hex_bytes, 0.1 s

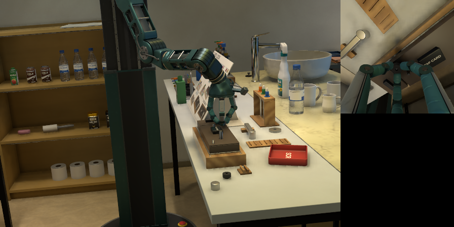R 158 464 1567, -2 100 1, -91 -2 -42, 18, tips 0 -18 151, 14 8 151, -15 9 151. Base. Camera 1373, -2 26 97, 100 7 0

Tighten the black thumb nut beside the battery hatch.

7F88018047E17FFA9EF9D800800800800800800800800800800800800
